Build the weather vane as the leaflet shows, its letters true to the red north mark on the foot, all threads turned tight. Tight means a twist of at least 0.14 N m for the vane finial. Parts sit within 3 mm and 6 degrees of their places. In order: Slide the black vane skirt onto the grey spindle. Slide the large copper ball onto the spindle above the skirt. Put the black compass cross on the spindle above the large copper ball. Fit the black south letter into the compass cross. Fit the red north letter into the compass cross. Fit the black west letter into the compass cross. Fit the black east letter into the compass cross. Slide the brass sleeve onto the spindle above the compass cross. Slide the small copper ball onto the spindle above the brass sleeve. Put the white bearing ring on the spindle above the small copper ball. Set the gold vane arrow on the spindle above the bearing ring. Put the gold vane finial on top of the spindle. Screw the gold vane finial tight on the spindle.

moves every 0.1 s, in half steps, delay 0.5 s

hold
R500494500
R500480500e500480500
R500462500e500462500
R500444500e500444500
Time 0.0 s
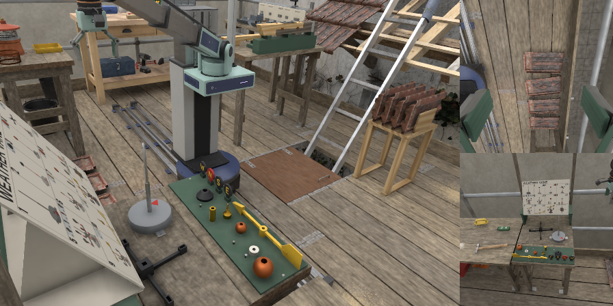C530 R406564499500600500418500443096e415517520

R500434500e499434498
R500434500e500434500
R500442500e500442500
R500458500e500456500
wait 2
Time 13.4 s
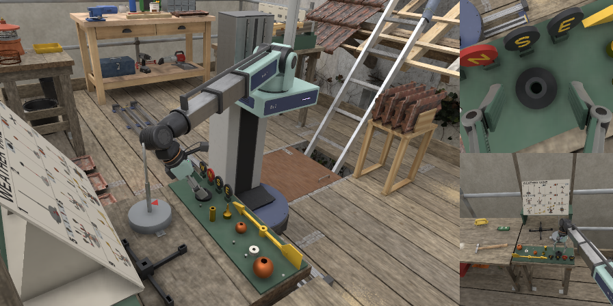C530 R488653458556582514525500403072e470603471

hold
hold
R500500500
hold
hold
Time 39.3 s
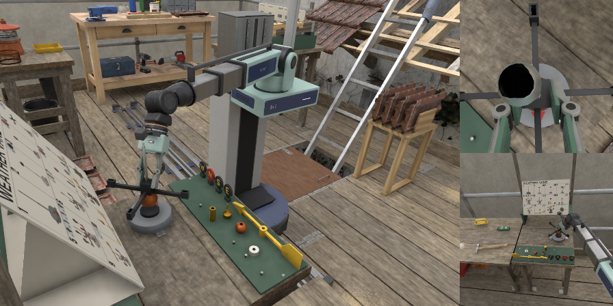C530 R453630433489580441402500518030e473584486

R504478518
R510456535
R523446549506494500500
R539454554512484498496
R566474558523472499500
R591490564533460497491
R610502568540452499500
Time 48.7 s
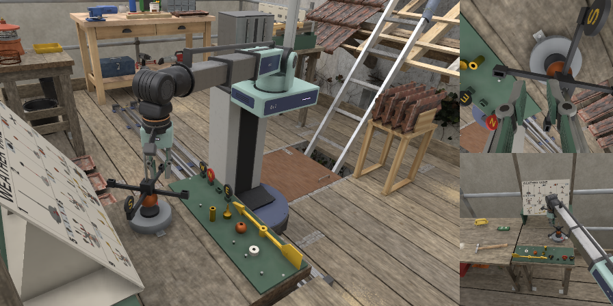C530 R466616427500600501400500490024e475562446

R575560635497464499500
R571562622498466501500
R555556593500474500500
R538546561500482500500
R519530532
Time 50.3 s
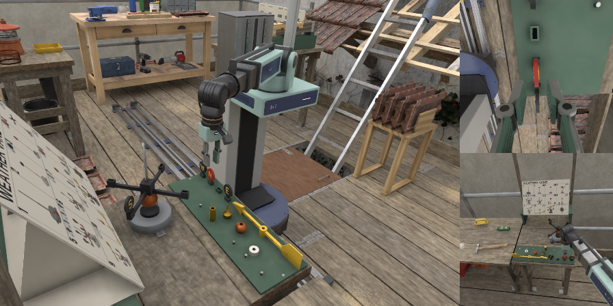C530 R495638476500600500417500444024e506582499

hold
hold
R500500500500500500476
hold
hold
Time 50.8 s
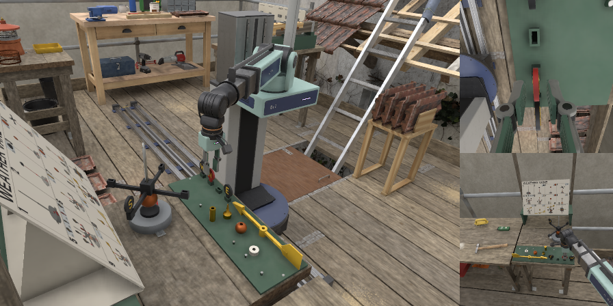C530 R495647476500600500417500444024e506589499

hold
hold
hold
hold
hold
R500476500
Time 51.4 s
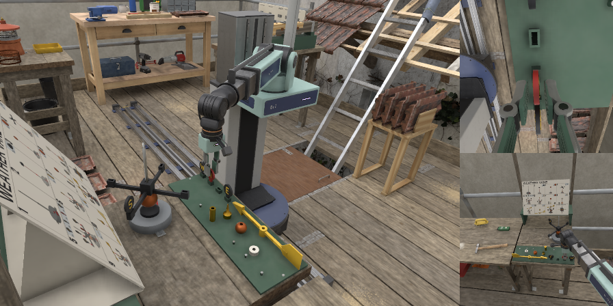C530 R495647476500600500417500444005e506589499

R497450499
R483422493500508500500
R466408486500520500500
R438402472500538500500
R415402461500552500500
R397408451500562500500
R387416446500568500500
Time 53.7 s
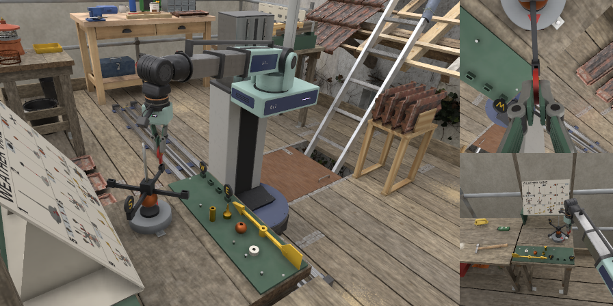C530 R457616458499600500402499518005e472563479

R500520500
hold
hold
hold
R500502500500500500518
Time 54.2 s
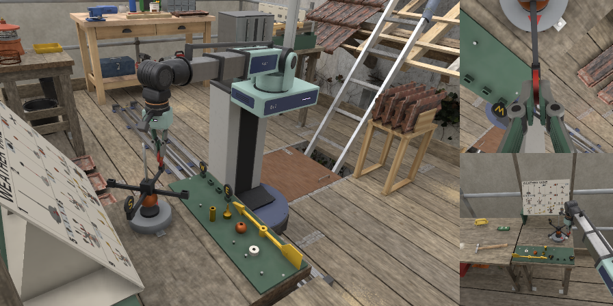C530 R457621458500600499402500518005e471567480

hold
hold
hold
hold
hold
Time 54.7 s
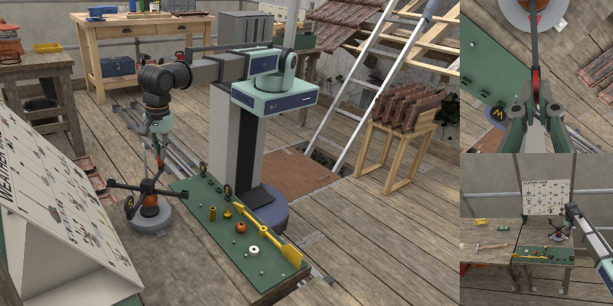C530 R457623458500600499402500518005e471568480

R500478500
R503458501500498500500
R512450511500492500500
R527458525500482500500
R550484547500466500500
R569506565500450500500
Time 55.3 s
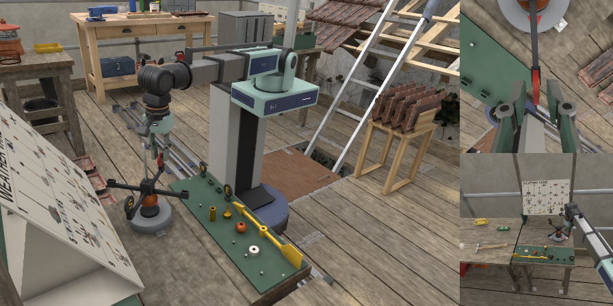C530 R457623458500600499402500518024e471568480

R585528581500438500500
R594544591500432500500
R596558590503430501500
R593568587503432501500
R583574576503438501500
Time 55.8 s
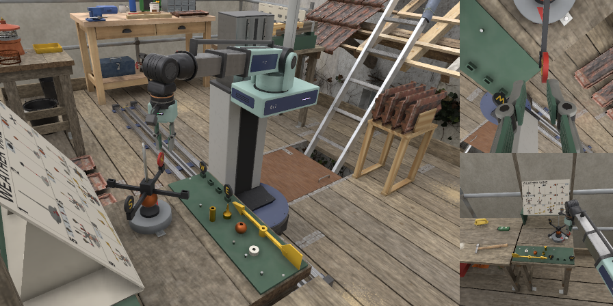C530 R463616464500600499400500503024e477563485

R567572562502448499500
R544564544500464500500
R526550527500478500500
R513532513
R506516504
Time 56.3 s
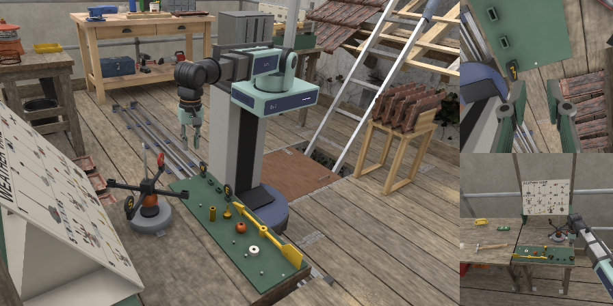C530 R481627481500600500409499459024e495573503

hold
hold
hold
R500510500
R500522500
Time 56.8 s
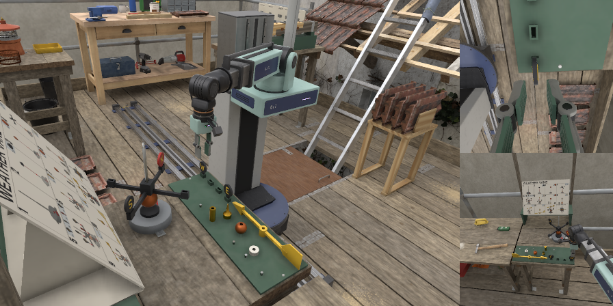C530 R487637487499600500417499444024e500580509

R500538500
R500550500
R500548500
R500540500
R500524500
hold
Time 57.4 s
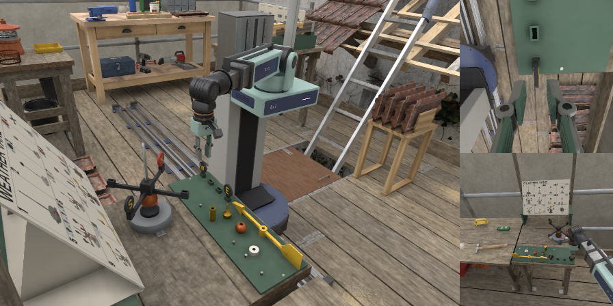C530 R488640487500600500417500444024e500583509

R500504500
R500500500500500500476
hold
hold
hold
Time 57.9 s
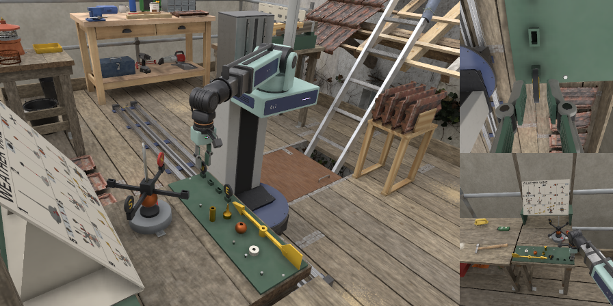C530 R488647487500600500417500444024e500589509

hold
hold
hold
hold
R500476500
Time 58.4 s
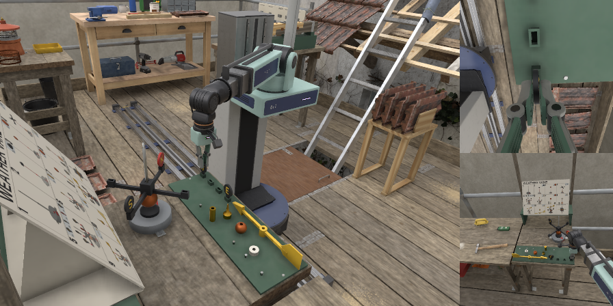C530 R488647487500600500417500444005e500589509

R497450497500498500500
R478422486500494500500
R455408473500488500500
R423400454500480500500
R400398443500474500500
R382400439500470500500
R372404440500468500500
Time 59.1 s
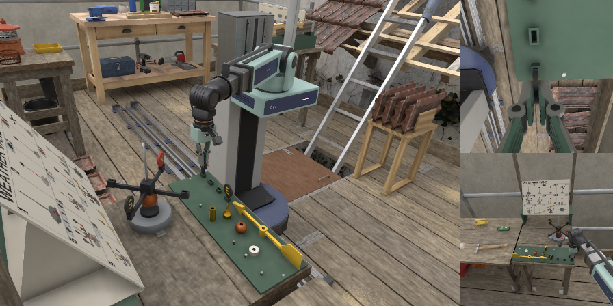C530 R487643487500600500417500444005e500587509

R367416433500462500500
R366430423500458500500
R370452403501452502500
R377470385501448502500
R382486375501446502500
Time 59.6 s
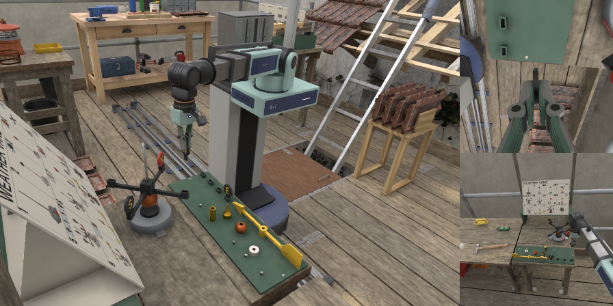C530 R471623478500600500427500432005e487571500

R387496372500446500500
R395506377498450501500
R408514392498456501500
R435524421498468501500
R460528450498480501500
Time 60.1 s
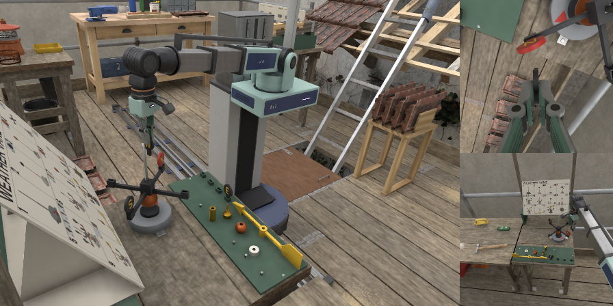C530 R446612460500600500451500413005e463559482

R482524477
hold
hold
hold
hold
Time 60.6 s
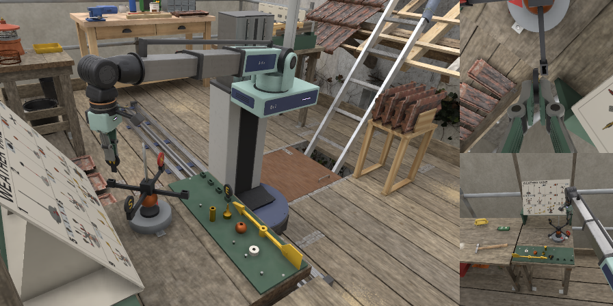C530 R427614438500600500479500402005e443559459

R500506500
R501514502
R501522502
R501528502
R500528500
R500528500
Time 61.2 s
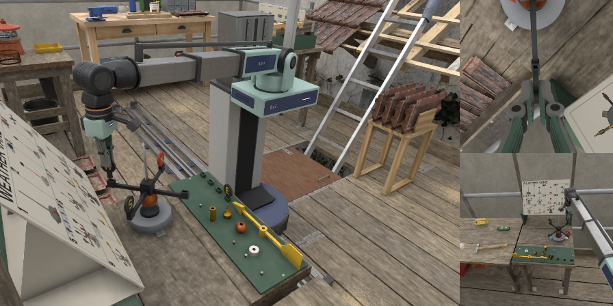C530 R426616437500600499482499402005e441562457

R500520500
R500512500
hold
hold
hold
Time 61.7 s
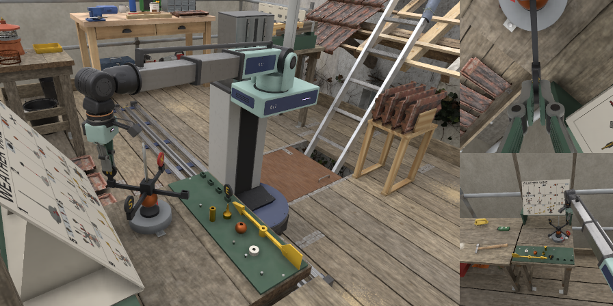C530 R426621437500600499482499402005e441567457

R500500500500500500518
hold
hold
hold
hold
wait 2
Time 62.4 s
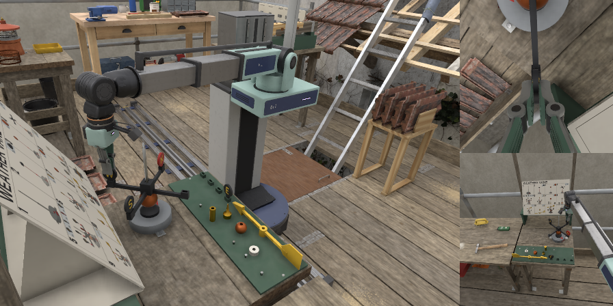C530 R426623437500600499482499402005e441568457

hold
R500478500
R504458501
R524446509499506498500
R553452518501516497500
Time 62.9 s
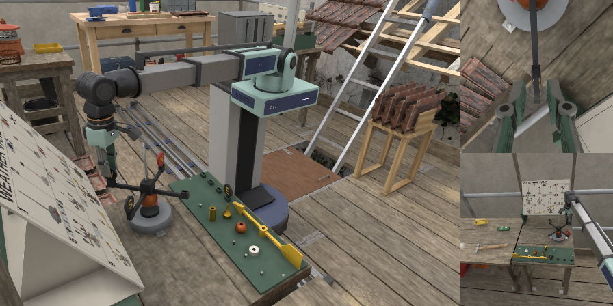C530 R426623437500600499482499402024e441568457

R595466531501528497500
R629480543501536497500
R653496554499542498500
R663506557499546496500
R666518554499548498500
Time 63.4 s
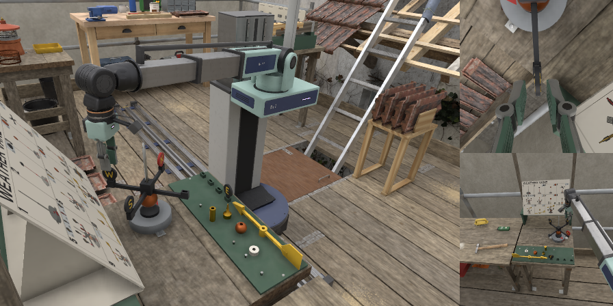C530 R429616438500600499479499402024e444562458

R665526545500546500500
R663542531503544501500
R663554519503542501500
R661564513503542501500
R661568513503540501500
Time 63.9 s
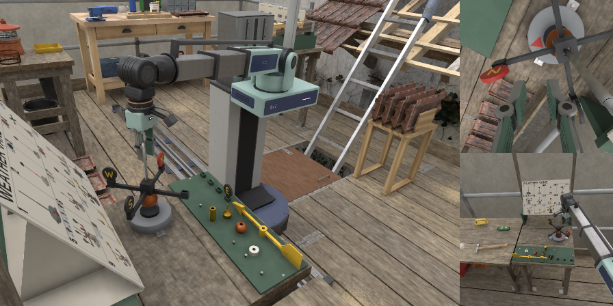C530 R457615447502600499453500412024e469561469

R651568516500540500500
R637568517500536500500
R604560515499528498500
R571550510499518498500
R538532506
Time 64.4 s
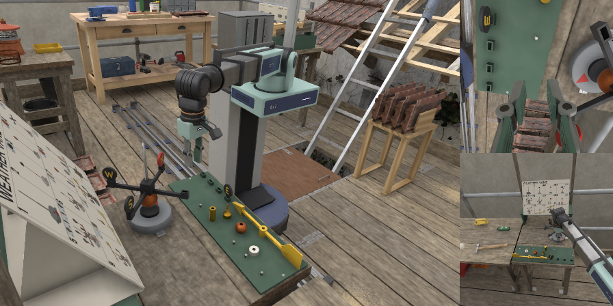C530 R486624452500600500431500427024e493568474

hold
hold
hold
hold
R500510500
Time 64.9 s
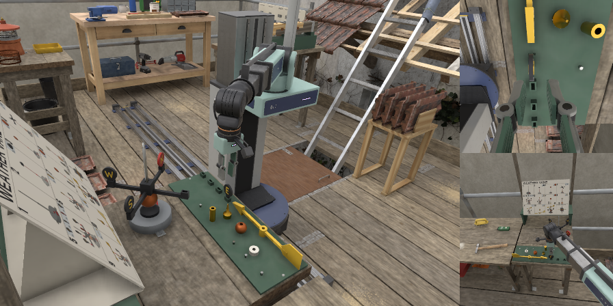C530 R509636455500600500418500443024e517580479

R500522500
R499540498
R497550499
R497550499
R498540501
R500524500
hold
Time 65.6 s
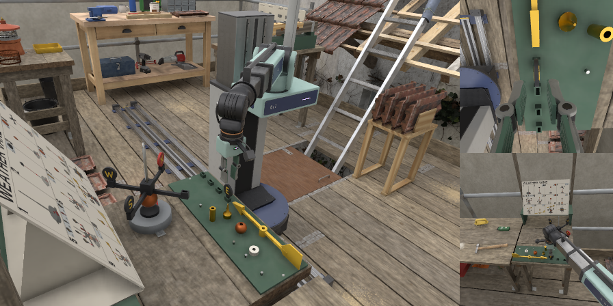C530 R510638455500600500418500443024e517582479

hold
R500502500500502500476
R500500500
hold
hold
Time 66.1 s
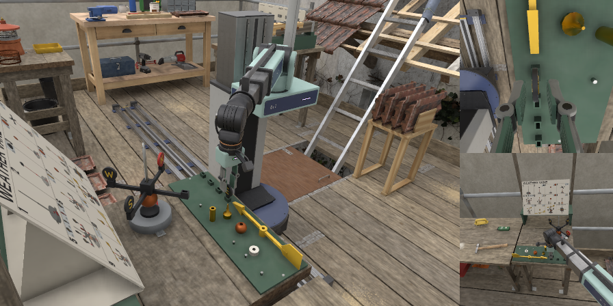C530 R509647455500600500418500443024e517589479

hold
hold
hold
hold
R500476500
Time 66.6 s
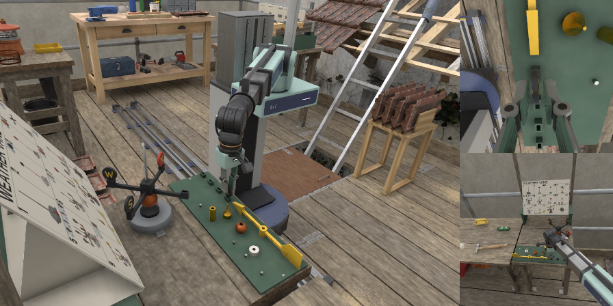C530 R509647455500600500417500444005e517589479

R497450499500498500500
R488422489500490500500
R473408475500478500500
R452404457503462501500
R431404441503450501500
R416412427500438500500
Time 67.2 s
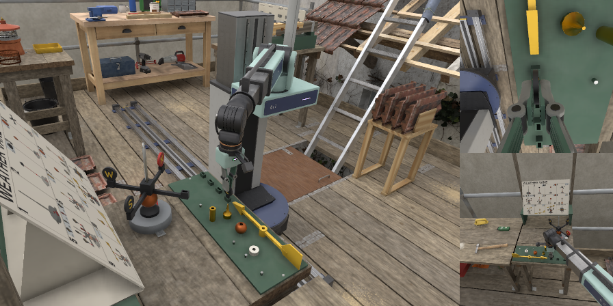C530 R509644455500600500417500444005e517587479

R407418418500434500500
R405428412499430498500
R407438411500430500500
R416454421500438500500
R429472435498448501500
